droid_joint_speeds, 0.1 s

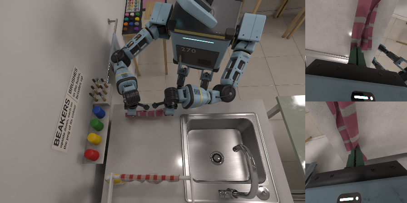R joints 87 36 -69 84 64 -103 -68, 558 -279 1003, 8 -19 -98, 95 32 1, 3. L joints 79 -3 -58 75 56 -104 -6, 488 -71 1003, 4 -13 -99, -94 -33 0, 2. Torso joints 493. Base. Camera 870 84 1975, -39 -24 -89, -34 94 -11

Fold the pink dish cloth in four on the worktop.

[0.04, 0.09, 0.12, 0.35, 0.08, -0.12, 0.35, 0.97, 0.27, 0.24, -0.24, 0.34, 0.34, 0.04, 0.13, 0.97, -0.001, 0.000, 0.000, 0.00]
